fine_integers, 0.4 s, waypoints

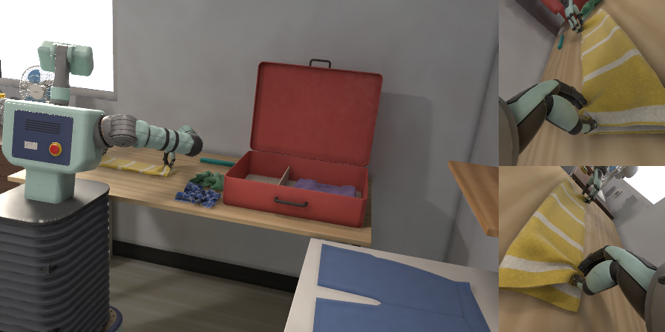R 613 -212 25, 0 1 -100, 45 89 1, 7, tips 14 37 100, 17 55 103, 3 58 104. L 636 185 26, 0 0 -100, -40 92 0, 32, tips 13 -17 104, 18 -61 105, 3 -62 105. Base. Camera -1387 -1005 748, 93 19 -31, 22 -97 8
61286,-21210,2541,7278,30556,112,659,1438,3726,9983,1748,5476,10345,331,5813,10355,63620,18532,2576,-6372,30756,51,3199,1273,-1708,10440,1758,-6149,10515,335,-6186,10514,0,0,0

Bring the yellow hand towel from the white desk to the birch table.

61269,-21844,5684,7155,30588,-30,3324,1245,1481,10436,1760,6366,10547,333,6323,10543,63580,19175,5745,-6298,30766,-45,3508,1273,-1497,10440,1758,-6365,10515,336,-6237,10511,-5,19,11
